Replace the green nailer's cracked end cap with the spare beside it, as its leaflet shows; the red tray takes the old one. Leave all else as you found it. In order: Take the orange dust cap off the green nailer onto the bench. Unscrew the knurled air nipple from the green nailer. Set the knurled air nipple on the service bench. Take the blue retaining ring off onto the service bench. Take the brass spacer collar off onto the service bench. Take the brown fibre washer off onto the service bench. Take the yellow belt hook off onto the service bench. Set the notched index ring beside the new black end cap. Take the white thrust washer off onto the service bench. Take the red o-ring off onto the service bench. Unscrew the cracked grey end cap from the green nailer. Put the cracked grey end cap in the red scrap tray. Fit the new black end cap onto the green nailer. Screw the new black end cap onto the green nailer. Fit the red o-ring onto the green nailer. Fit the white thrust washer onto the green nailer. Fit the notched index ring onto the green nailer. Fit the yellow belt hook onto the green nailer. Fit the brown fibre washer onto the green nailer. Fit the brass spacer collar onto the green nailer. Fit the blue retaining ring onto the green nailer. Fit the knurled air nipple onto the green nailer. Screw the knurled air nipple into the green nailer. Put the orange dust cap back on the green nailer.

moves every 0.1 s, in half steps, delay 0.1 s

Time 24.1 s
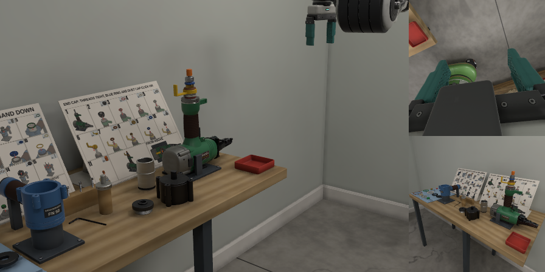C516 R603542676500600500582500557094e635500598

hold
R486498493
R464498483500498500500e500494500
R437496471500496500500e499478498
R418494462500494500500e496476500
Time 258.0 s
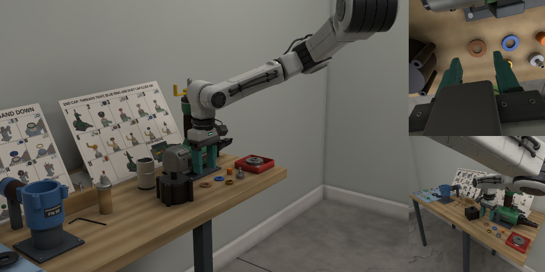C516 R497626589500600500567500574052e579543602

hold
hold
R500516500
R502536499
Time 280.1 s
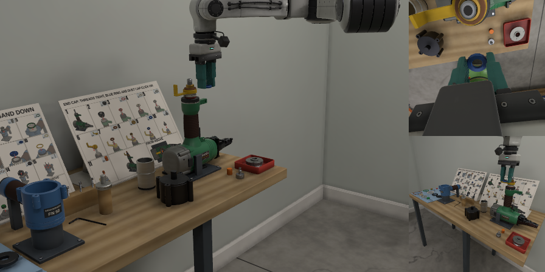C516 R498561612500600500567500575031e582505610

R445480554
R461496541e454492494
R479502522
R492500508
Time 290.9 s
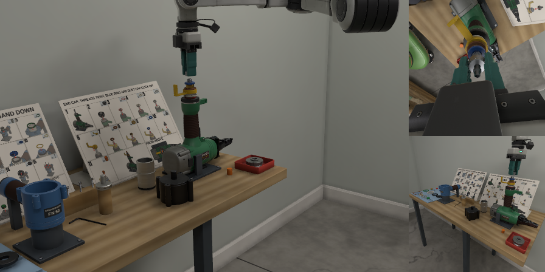C516 R487559622500600500458500591025e573500609

R502518499
R502510499
hold
hold
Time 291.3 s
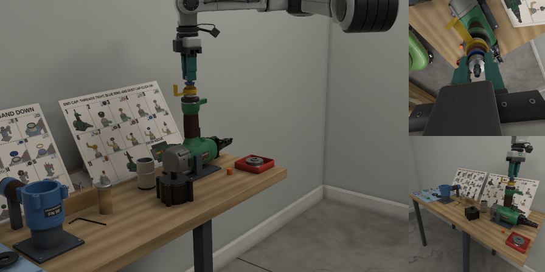C516 R487561622500600500458500591025e573502609

R502502499500522500500
R502502499500546500500
R502502499499574498500e502496499
R502502499499594498500
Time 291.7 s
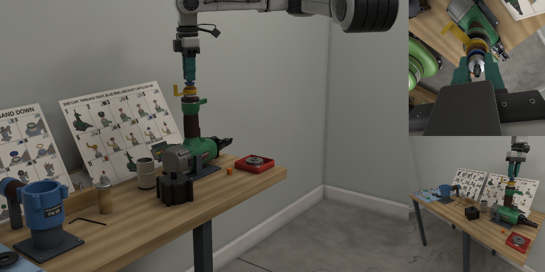C516 R487561622500600500488500599025e573502609

R502502499500604500500e500492500
R502502499500606500500
R501502497499606498500e497494499
R501502497499606498500
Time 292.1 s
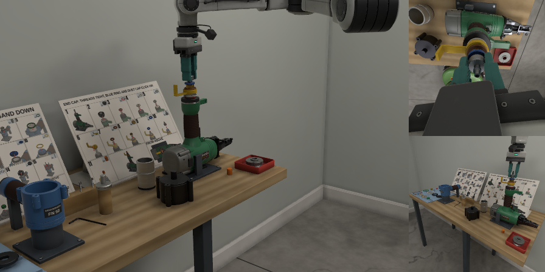C516 R487561622500600500561500580025e572500609

R501502497500606500500e502494499
R501502497500604500500
R501502497497604499500e497492499
R501502497498606501500
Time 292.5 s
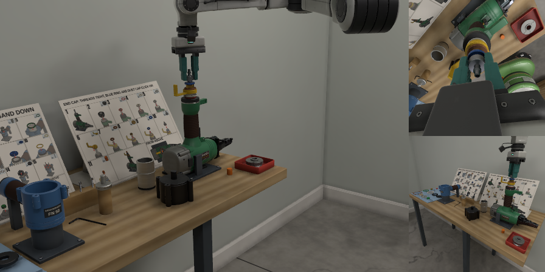C516 R487561622500600500599500514025e572499609

R499502498500606500500
R499502498498606501500e496494500
R499502498498604501500
R499502498500600500500
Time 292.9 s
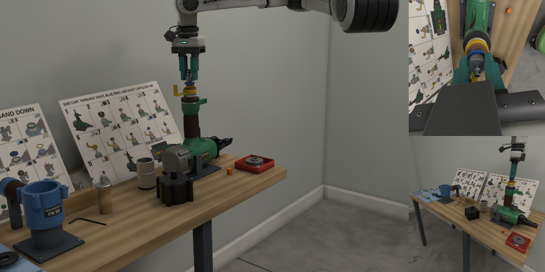C516 R487561622500600500580500441025e572498609

R499502498500584500500e497494499
R499502498498562501500
R499502498500532500500
R499502498500510500500
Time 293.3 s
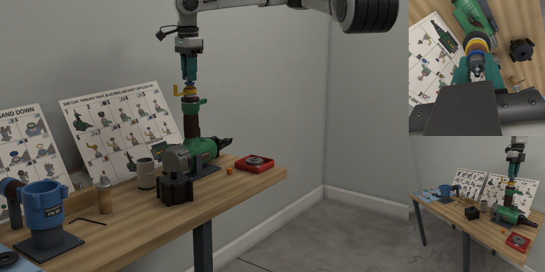C516 R487561622500600500545500411025e572497609

hold
hold
R499502498500500500515
R497502499500500500511
hold
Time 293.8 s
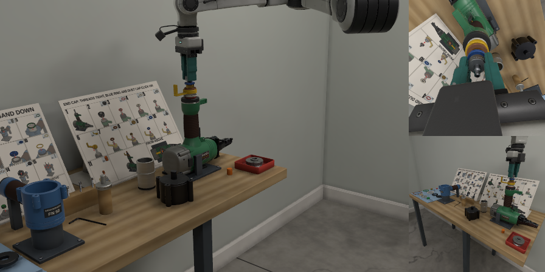C516 R487561622500600501544500410025e572497609

hold
hold
hold
R502498499500488500500
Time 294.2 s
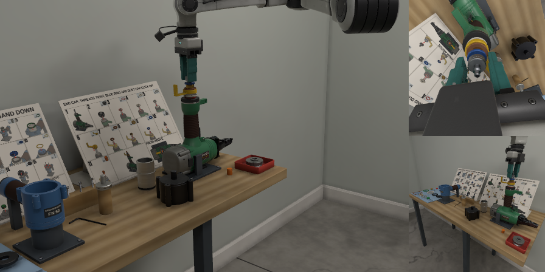C516 R487562622500600500544500410036e572497609

R502498499500466500500
R500498500500438500500e498504501
R500500500500412500500
R500500500500396500500e498506501
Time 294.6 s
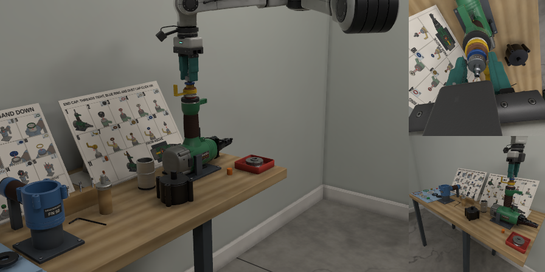C516 R487561622500600500577500437036e572498609

R502500499500392500500
R500498500500392500500e500502500
R500498500500392500500
R500498500500390500500e498506501
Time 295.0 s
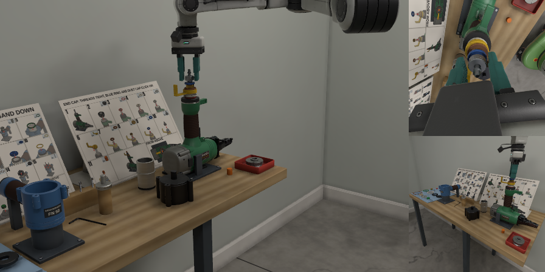C516 R487562622500600500600500502036e572499609

R500500500500390500500
R500500500500392500500e500504500
R501500497500392500500
R502498499500390500500e500498500
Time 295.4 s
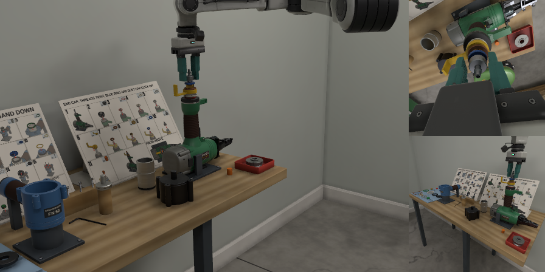C516 R487561622500600500568500573036e572501609

R500498500500390500500
R500498500500392500500
R499500498500392500500e500508500
R500498500500390500500
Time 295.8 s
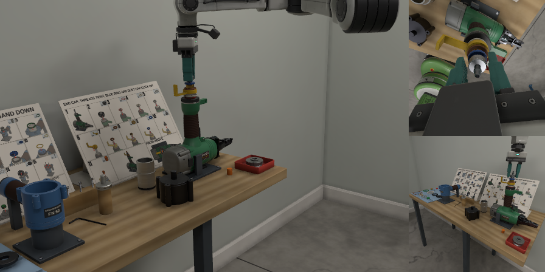C516 R487561622500600499494500600036e572502609

R500498500502390499500e496500500
R500500500502392499500
R500498500500392500500e500502500
R500498500500390500500
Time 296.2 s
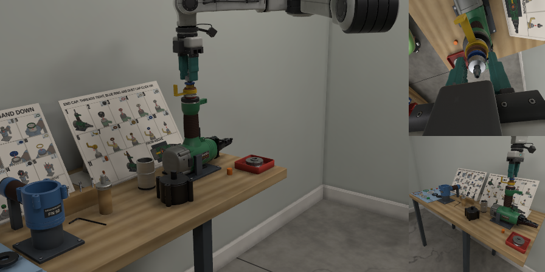C516 R487561622500600500424500565036e572502609

R500500500500390500500e502498499
R501502497500392500500
R502498499500392500500e504502500
R500496500500390500500
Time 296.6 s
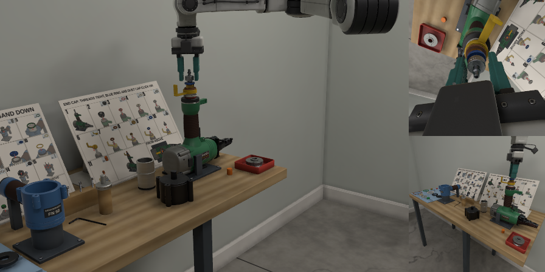C516 R487561622500600500402500480036e572503609

R500498500498390501500e500502500
R499500498498392501500
R500498500501392502500e504500500
R500500500500404500500
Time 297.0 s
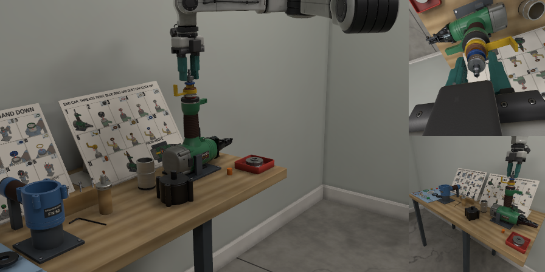C516 R487561622500600500439500421036e572503609

R503500501500424500500
R502498499500452500500
R502500499500478500500
R500500500
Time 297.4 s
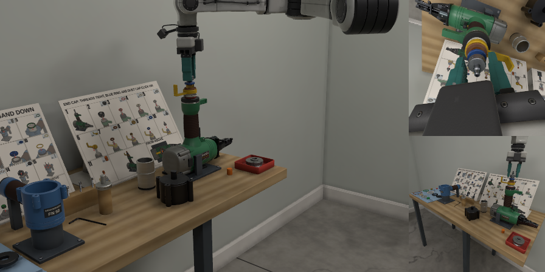C516 R487561622500600500483500402036e572504609

hold
R500498500500502500464
hold
hold
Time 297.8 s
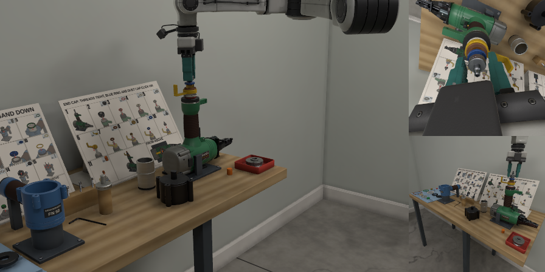C516 R487561622500600500483500401036e572504609

hold
hold
hold
hold
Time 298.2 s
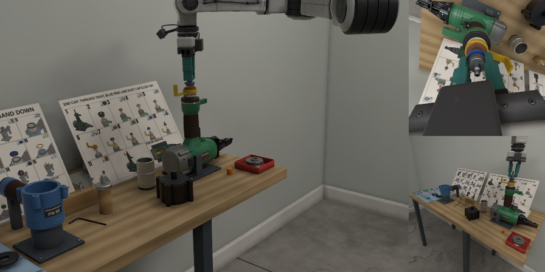C516 R487561622500600500483500401026e572504609

hold
R502500499500512500500e504492500
R502500499500532500500
R502500499500560500500
R500500500500588500500
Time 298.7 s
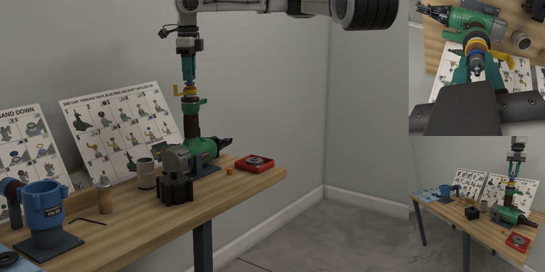C516 R487561622500600500461500408026e572504609

R502500499500604500500e500494500
R502500499500610500500
R502500499499610498500
R502500499499610498500e496494500
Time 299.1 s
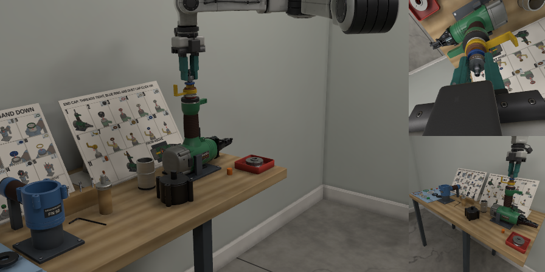C516 R487561622500600500407500463026e572503609

R499500498500608500500
R499500498500608500500e502492499
R500500500499610498500
R500500500499610498500
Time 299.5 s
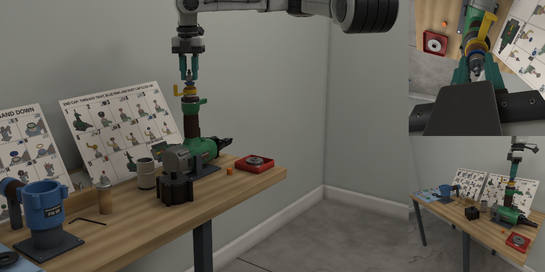C516 R487561622500600500409500542026e572502609

R500500500500610500500e500496500
R500500500500608500500
R500500500500608500500e500496500
R499500498500610500500
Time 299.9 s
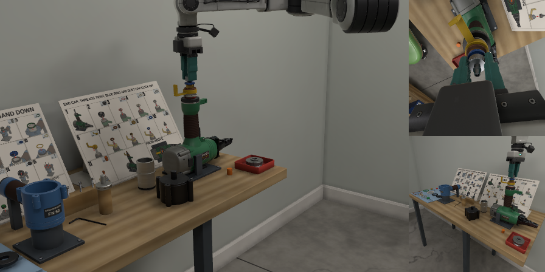C516 R487561622500600500467500594026e572501609

R500500500500610500500e502492499
R500500500500610500500
R500500500500610500500
R500500500500608500500e502494499
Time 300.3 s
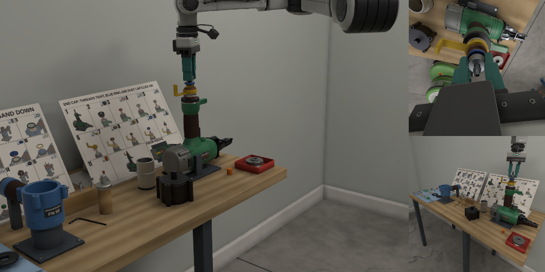C516 R487561622500600500546500589026e572501609

R500500500500608500500
R500500500500610500500e502492499
R500500500500610500500
R500500500500610500500e502492499
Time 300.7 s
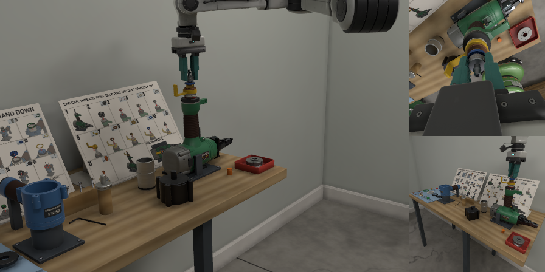C516 R487561622500600500596500528026e572499609

R500500500500608500500
R500500500500608500500e497490499
R500500500500610500500
R500500500500610500500
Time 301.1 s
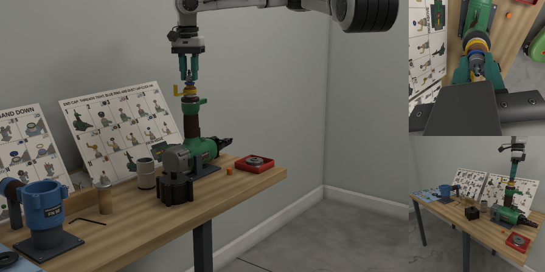C516 R487561622500600500587500450026e572498609

R500500500500598500500e502494499
R500500500500576500500
R500500500500548500500
R500500500500520500500
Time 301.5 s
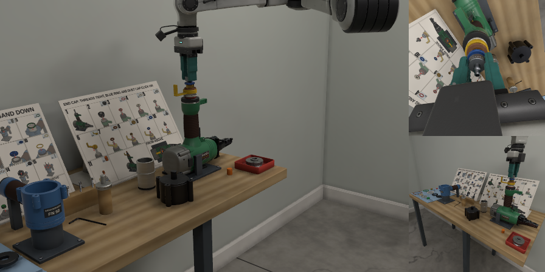C516 R487561622500600500546500411026e572497609

hold
hold
R500500500500500500515
R500500500500500500510
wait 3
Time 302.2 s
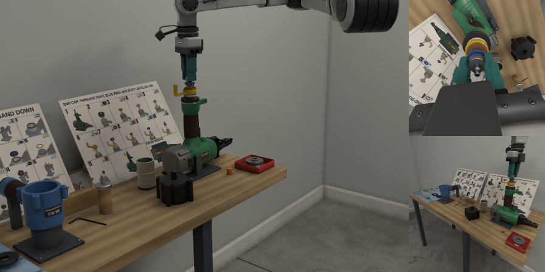C516 R487561622500600500545500410033e572497609

hold
R502498499500488500500
R502498499500468500500
R500500500500440500500e500502500
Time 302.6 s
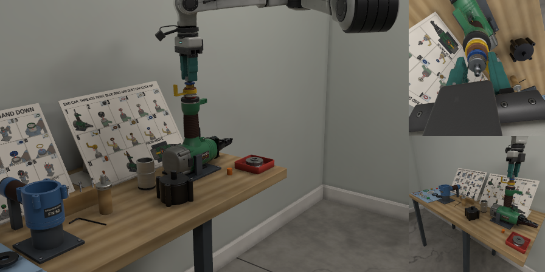C516 R487561622500600500559500419036e572497609

R500500500500412500500
R500498500500396500500e500502500
R500500500500392500500
R499498498500392500500e498508501
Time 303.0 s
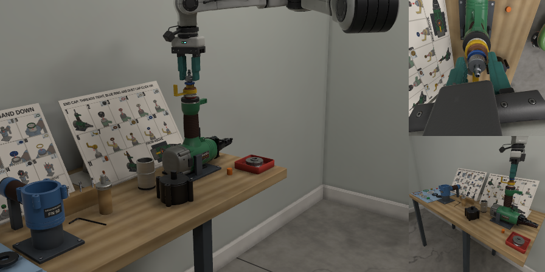C516 R487561622500600500596500472036e572498609

R499500498500392500500e498506501
R500498500500390500500
R502500499500390500500e504504500
R502500499500392500500
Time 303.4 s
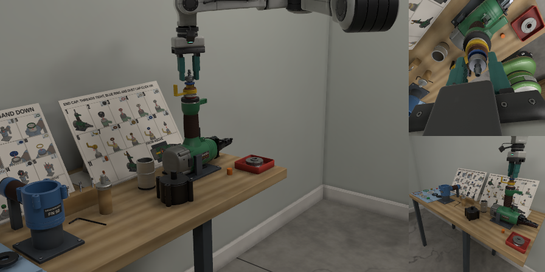C516 R487561622500600500581500558036e572500609

R500498500500392500500e500504500
R500500500500390500500
R500500500500390500500e500502500
R500500500500392500500
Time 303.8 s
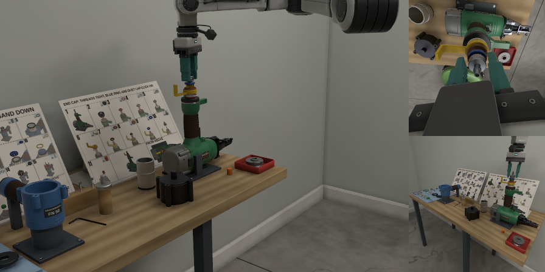C516 R487562622500600500524500597036e572501609

R500498500500392500500
R500500500500390500500e500502500
R500498500500390500500
R500498500500392500500
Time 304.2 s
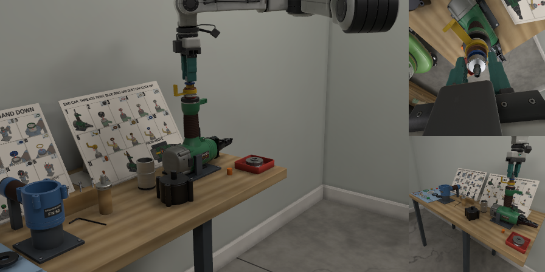C516 R487561622500600500438500579036e572502609

R500500500500392500500e500504500
R500500500500392500500
R501498497500390500500e502496499
R501500497501390502500
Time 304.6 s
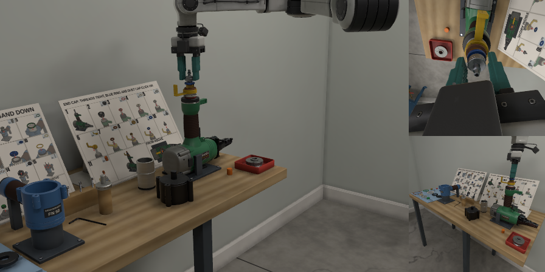C516 R487561622500600500402500520036e572502609

R500498500501392502500
R501498502500392500500e500498500
R500500500500390500500
R500500500500390500500
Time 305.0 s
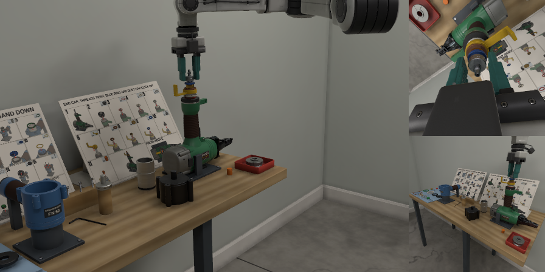C516 R487561622500600500418500443036e572503609

R499502498500392500500e500506500
R499498498500404500500
R502498499500424500500
R501500502500452500500
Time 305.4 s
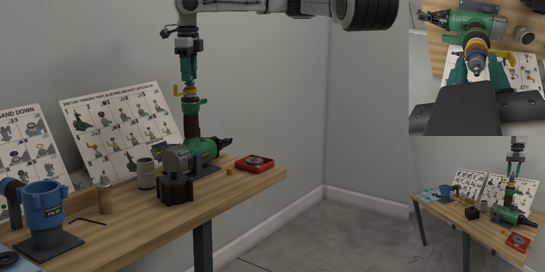C516 R487561622500600500474500404036e572504609

R500498500500478500500e502494499
hold
hold
R500498500500502500464
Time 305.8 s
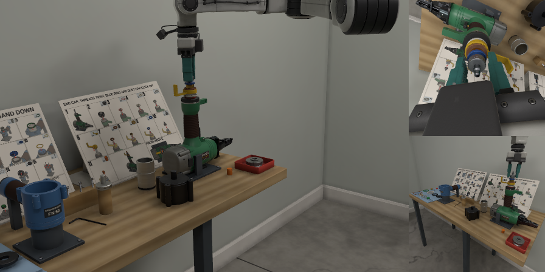C516 R487561622500600500483500401036e572503609

hold
hold
hold
hold
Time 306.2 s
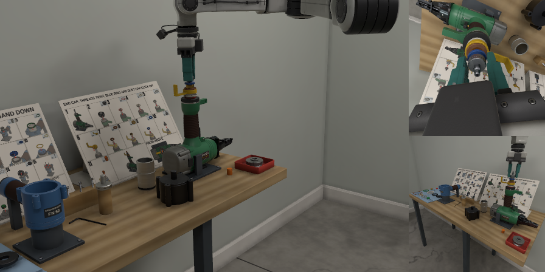C516 R487561622500600500482500402027e572503609

hold
R500500500500512500500
R500500500500534500500
R500500500500560500500
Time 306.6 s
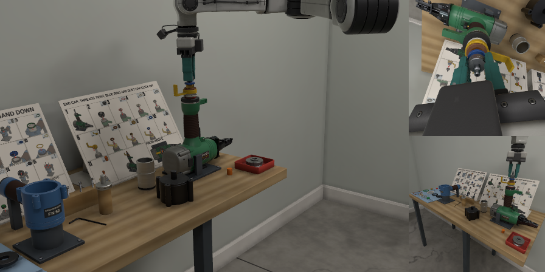C516 R487561622500600500472500404026e572504609

R500500500500586500500e500496500
R500500500500604500500
R500500500500608500500e500496500
R500500500500608500500
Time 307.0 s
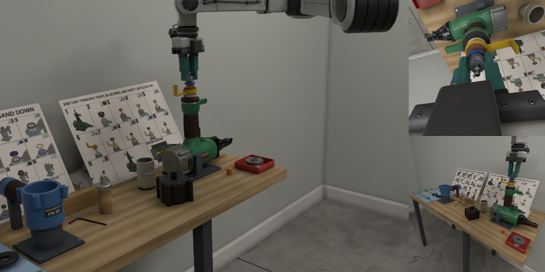C516 R487561622500600500416500446026e572503609

R500500500500610500500e500494500
R500500500500610500500
R500500500500610500500
R500500500500610500500e500494500
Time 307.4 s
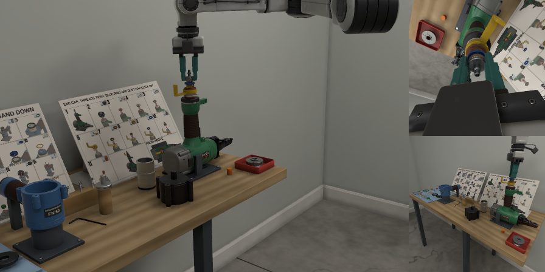C516 R487561622500600500403500523026e572503609

R500500500500608500500
R500500500500608500500
R500500500500610500500e500496500
R500500500500610500500
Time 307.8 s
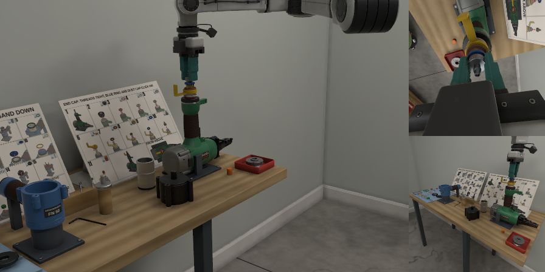C516 R487561622500600500450500586026e573502609

R500500500499610498500
R500500500499610498500e497496499
R500500500500608500500
R500500500500608500500e502490499
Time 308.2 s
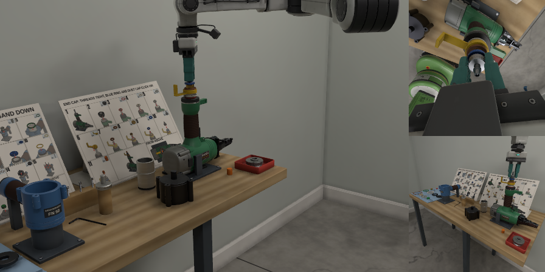C516 R487561622500600500537500593026e572501609

R500500500500610500500
R500500500500610500500
R500500500500608500500e502494499
R500500500500608500500
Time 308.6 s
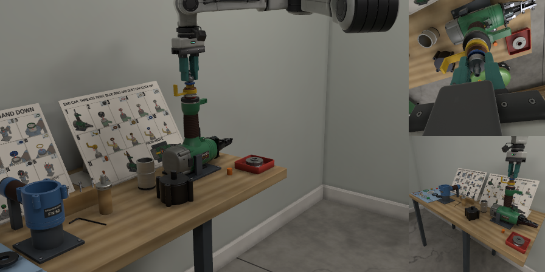C516 R487561622500600500588500547026e572500609

R500500500500610500500e502492499
R500500500500610500500
R500500500500610500500e502492499
R500500500500610500500
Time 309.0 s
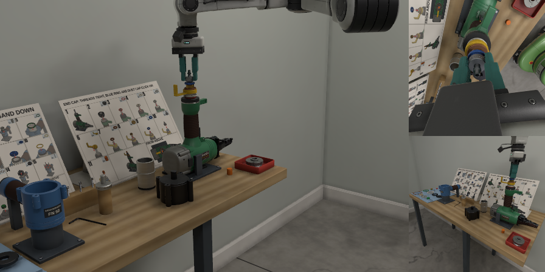C516 R487562622500600500595500468026e572499609

R500500500500608500500e497490499
R500500500500596500500
R500500500500576500500
R500500500500548500500
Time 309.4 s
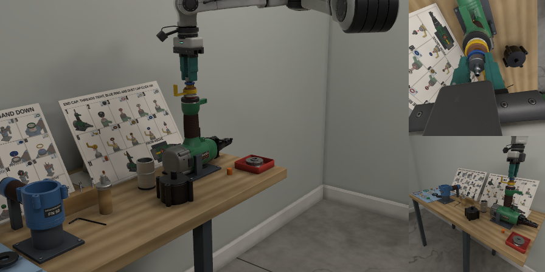C516 R487562622500600500552500415026e572497609

R500500500500522500500
hold
hold
R500500500500500500514
R500500500500500500510
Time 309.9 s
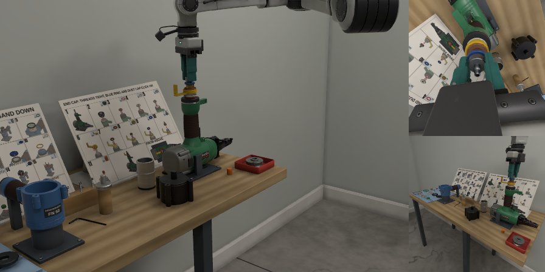C516 R487562622500600500543500410026e572498609

hold
hold
R502500499500496500500
R502498499500476500500
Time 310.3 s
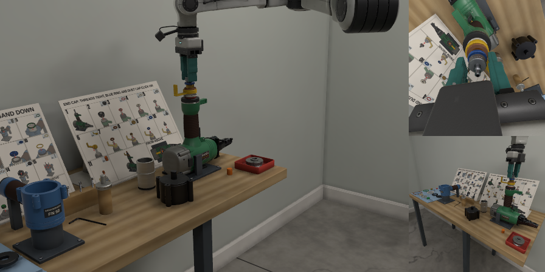C516 R487562622500600500544500410036e572498609

R500498500500454500500e502496499
R500500500500426500500
R500500500500402500500
R500500500500392500500e498506501
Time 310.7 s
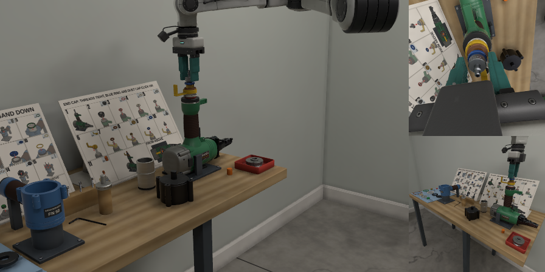C516 R487562622500600500583500444036e572499609

R499498498500392500500
R499498498500392500500
R500500500500390500500e500504500
R501498502500390500500
